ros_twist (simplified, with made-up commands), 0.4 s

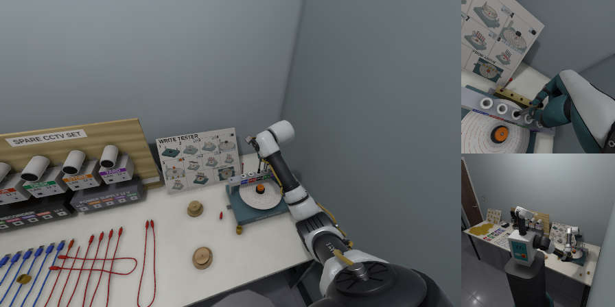R 528 -427 252, 2 -2 -100, 95 -31 3, 0, tips 16 36 124, 17 55 125, 6 45 63, -10 43 56, -22 42 51. Base. Camera 71 -44 736, 70 -35 -62, -45 -89 0

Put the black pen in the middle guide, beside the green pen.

twist: {linear: {x: -0.001, y: 0.001, z: -0.013}, angular: {x: 0.00, y: 0.00, z: 0.61}}
gripper: {position: 0.000}
thumb: {thumb_x: 0.000, thumb_y: 0.000, thumb_z: 0.000}
index: {index_x: 0.000, index_y: 0.000, index_z: 0.000}
middle: {middle_x: 0.000, middle_y: 0.000, middle_z: 0.000}
ring: {ring_x: 0.000, ring_y: 0.000, ring_z: 0.000}
little: {little_x: 0.000, little_y: 0.000, little_z: 0.000}
cmd_vel: {linear: {x: 0.000, y: 0.000}, angular: {z: 0.000}}
